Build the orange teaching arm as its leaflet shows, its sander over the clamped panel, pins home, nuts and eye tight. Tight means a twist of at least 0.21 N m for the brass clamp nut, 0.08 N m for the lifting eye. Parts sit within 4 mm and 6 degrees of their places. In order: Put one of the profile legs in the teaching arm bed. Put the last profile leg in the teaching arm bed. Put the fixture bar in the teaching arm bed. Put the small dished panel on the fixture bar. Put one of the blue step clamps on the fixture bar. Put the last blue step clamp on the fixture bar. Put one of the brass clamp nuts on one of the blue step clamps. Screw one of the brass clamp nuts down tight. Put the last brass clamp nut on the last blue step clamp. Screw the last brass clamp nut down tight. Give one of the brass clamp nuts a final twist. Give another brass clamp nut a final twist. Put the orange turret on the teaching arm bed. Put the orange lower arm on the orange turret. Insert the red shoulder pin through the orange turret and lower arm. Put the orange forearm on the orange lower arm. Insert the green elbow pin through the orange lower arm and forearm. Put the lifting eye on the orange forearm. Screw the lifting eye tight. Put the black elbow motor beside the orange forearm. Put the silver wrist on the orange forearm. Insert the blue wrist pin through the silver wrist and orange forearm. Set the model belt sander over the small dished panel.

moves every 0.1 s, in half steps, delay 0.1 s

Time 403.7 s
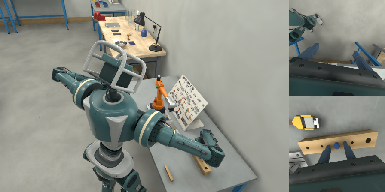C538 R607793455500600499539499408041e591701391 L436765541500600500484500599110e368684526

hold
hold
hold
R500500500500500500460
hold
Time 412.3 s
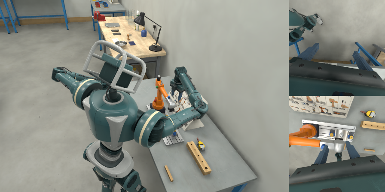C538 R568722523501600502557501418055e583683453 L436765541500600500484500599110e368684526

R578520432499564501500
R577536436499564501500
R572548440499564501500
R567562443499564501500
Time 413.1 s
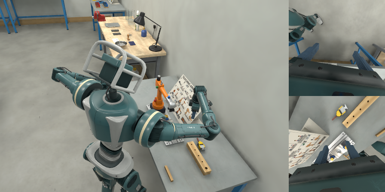C538 R596742498501600501468501405055e594693424 L436765541500600500484500599110e368684526

R546588462501562501500
R544588462500564500500
R546588462500564500500
R545590463500564500500
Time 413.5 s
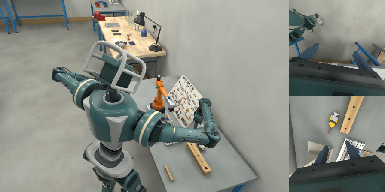C538 R606761490500600500429500430055e594699417 L436764541500600500484500599110e368684526

R545592463500564500500
R542592463500562500500
R539590466500554500500
R533584474500540500500
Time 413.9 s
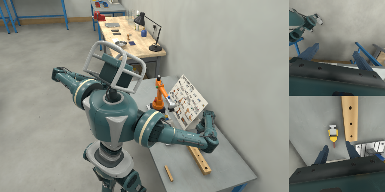C538 R615780482500600500405500469055e592706414 L436764541500600500484500599110e368684526

R525570482500524500500
R514550489
R506528495501502499500
R501512499
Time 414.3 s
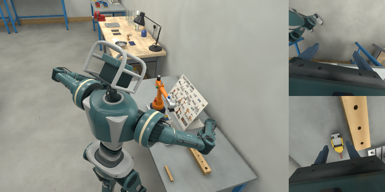C538 R619794479500600499401500483055e589712416 L436765541500600500484500599110e368684526

R500502500
hold
hold
hold
Re493514498
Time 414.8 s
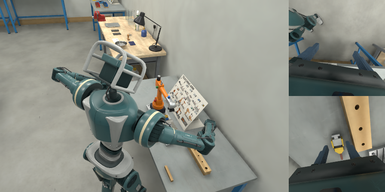C538 R619794479500600500401500483055e589712415 L436765541500600500484500599110e368684526

Re487526498
Re482534498
Re482534501
Re482534501
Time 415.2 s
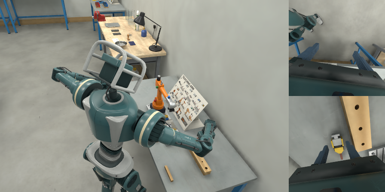C538 R619794479500600500401500483055e587716415 L436764541500600500484500599110e368684526

Re480534502
Re477534505
Re477532508
Re476532509
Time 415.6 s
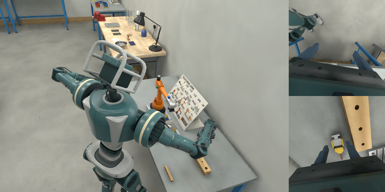C538 R619794479500600500401500483055e582723415 L436764541500600500484500599110e368684526

Re474532513
R500500500499500499500e473530515
Re481520512
hold
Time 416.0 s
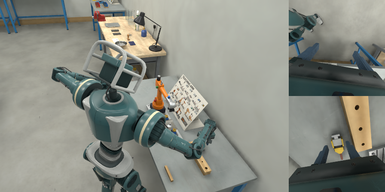C538 R619794479500600500401500483055e577730418 L436765541500600500484500599110e368684526

hold
R499512501
R497524503
R497534503500500503500
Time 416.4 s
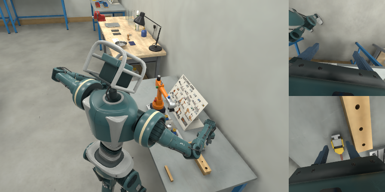C538 R619796479501600500401500483055e576731418 L436765541500600500484500599110e368684526

R499536501
R499530501
R500522500
hold
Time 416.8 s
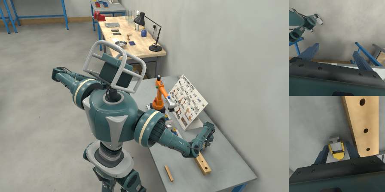C538 R619803479499600500401499483055e574732421 L436765541500600500484500599110e368684526

hold
R500500500
R500500500500500500460
R500500500500500500460
R500500500500500500460
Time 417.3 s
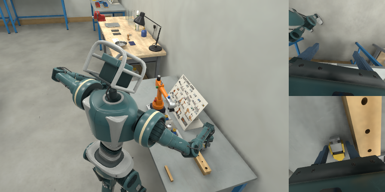C538 R619803479499600500401499483055e574732422 L436765541500600500484500599110e368684526

R500500500500500500460
R500500500500500500490
R500500500500500500490
R500500500500500500490
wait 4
R500484500
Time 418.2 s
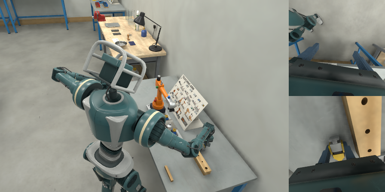C538 R619803479499600500401499483039e574732422 L436765541500600500484500599110e368684526

R497466500
R493440501502494493500
R484424501503486486500
R473416501505474476500
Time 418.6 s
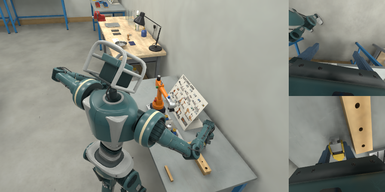C538 R618794479503600501402503480039e575732418 L436765541500600500484500599110e368684526

R463420502507462466500
R450426503503454459500
R440432504500454456500
R435438504498454455500
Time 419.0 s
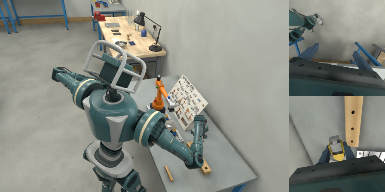C538 R610778480527596508415528455039e576731404 L436765541500600500484500599110e368684526

R431444505494456453500
R428450505491458453500
R425454508489460450500
R423456515486462450500
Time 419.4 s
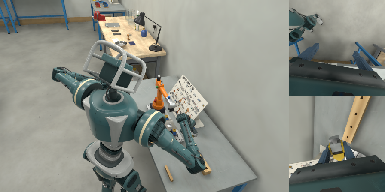C538 R595767480554582517447549431039e577730397 L436765541500600500484500599110e368684526

R422458522482466449500
R423464529480468447500
R424468536477470447500
R427474545475474447500
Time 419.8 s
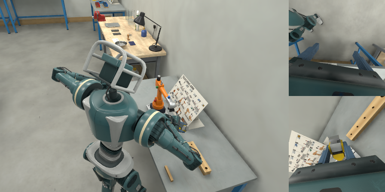C538 R579758485576560524486552416039e575733405 L436765541500600500484500599110e368684526

R429480553473478445500e451536582
R433488560473482445500e429548570
R434494565472484444500e419546563
R439496569472486444500e419538557
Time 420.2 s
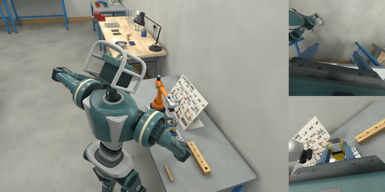C538 R564755497590533528517533407039e565740422 L436765541500600500484500599110e368684526

R443498573470490445500e418530553
R448500573474494455500e416524551
R458502572481496465500e422514546
R480504557488498481500e443508529
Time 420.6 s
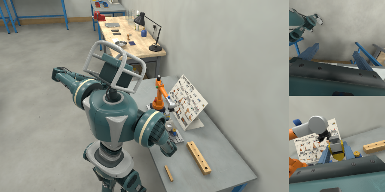C538 R553754512595505530530506405039e547747434 L436765541500600500484500599110e368684526

R500504538e464506512
R508502517500498500500e486504500
hold
hold
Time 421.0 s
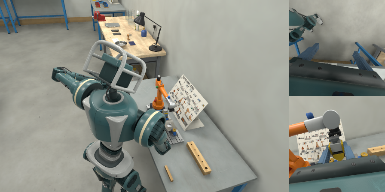C538 R552755519595500531531501405039e538748438 L436764541500600500484500599110e368684526

hold
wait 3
R503500500
R507500502e496504496
R508500503e492506494
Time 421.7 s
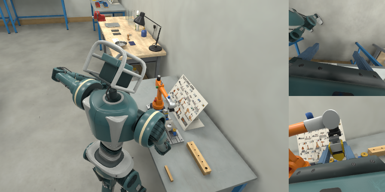C538 R552755519595501531531501405039e539748438 L436765541500600500484500599110e368684526

R508500503e490506493
R511500503e495504494
R513500502
R511500503
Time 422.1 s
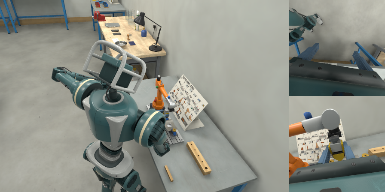C538 R554755519595501531531501405039e537749436 L436765541500600500484500599110e368684526

R511498503
R511500503
R511500503
R511500503
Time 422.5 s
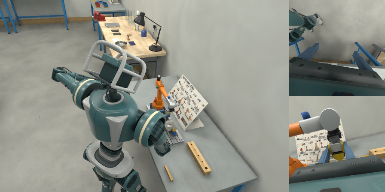C538 R557755520595500531531501405039e538749436 L436765541500600500484500599110e368684526

R511500503
R511500503
R511500503
R511500503
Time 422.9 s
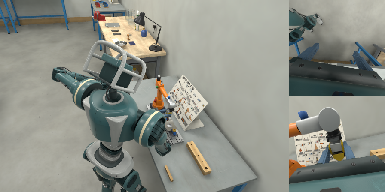C538 R559755521595501531531501405039e539749436 L436765541500600500484500599110e368684526

R511500503
R513500502
R511500500
R508500500
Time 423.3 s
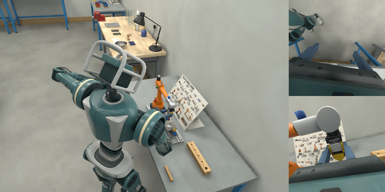C538 R562755521595500531531501405039e541748436 L436765541500600500484500599110e368684526

R504500502
hold
hold
hold
R500500500500500500517
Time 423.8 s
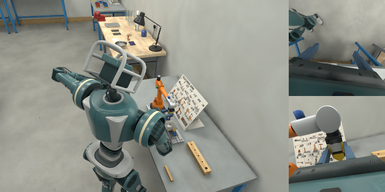C538 R562755521595501531531501405039e541748436 L436765541500600500484500599110e368684526

hold
hold
hold
hold
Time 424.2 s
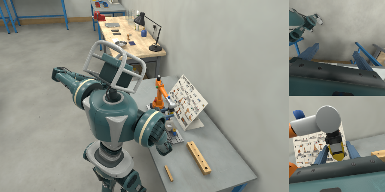C538 R562755521595501531531501405056e541748436 L436765541500600500484500599110e368684526

hold
R492500497
R478500494
R458500487500500500514
R440500480e461514490
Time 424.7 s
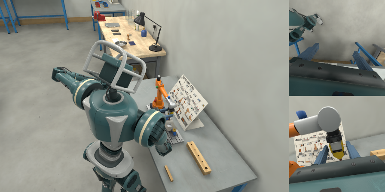C538 R558755520595501531531501405058e539749436 L436765541500600500484500599110e368684526

R426502477e438520481
R420502474e435518481
R431500477
R450500484
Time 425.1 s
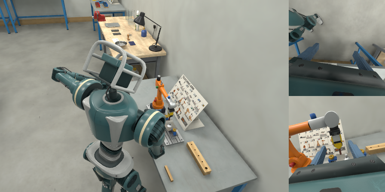C538 R544755515595501531531501405070e529752433 L436764541500600500484500599110e368684526

R471500492e494500505
R489500497
hold
hold
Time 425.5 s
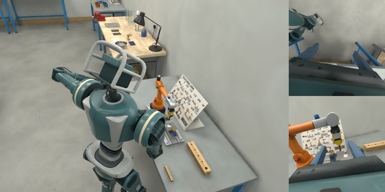C538 R538755514595500531531501405070e527752433 L436765541500600500484500599110e368684526

hold
hold
hold
hold
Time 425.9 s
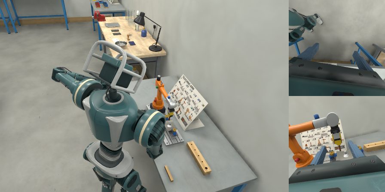C538 R539755514595501531531501405070e527752433 L436765541500600500484500599110e368684526

hold
hold
hold
hold
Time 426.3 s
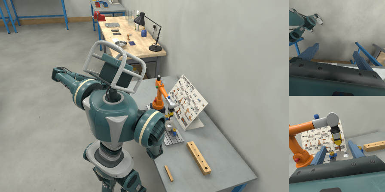C538 R539755514595500531531501405070e527752433 L436765541500600500484500599110e368684526

done
